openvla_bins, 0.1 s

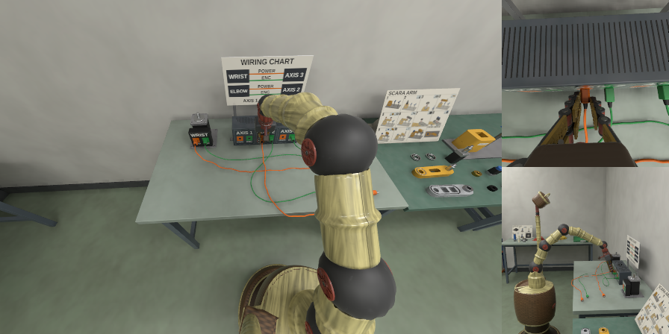R 61 -147 900, -2 31 95, 100 -5 3, 19. Camera 702, 0 -60 -80

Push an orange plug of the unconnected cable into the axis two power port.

128 128 128 128 128 129 81
